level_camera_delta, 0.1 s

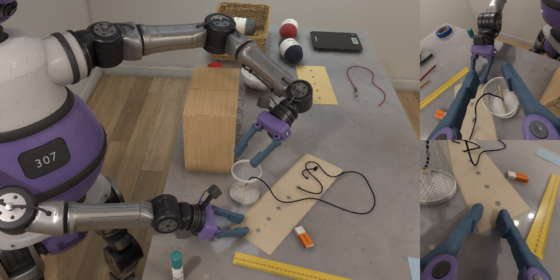R 81 818 613, 86 47 20, 22 1 -97, 25. L 100 675 723, -66 46 -59, -66 0 75, 39. Camera 836, 0 65 76, 100 -1 0

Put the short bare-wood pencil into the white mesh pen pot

R498513497499501503505 L516463495500500500506
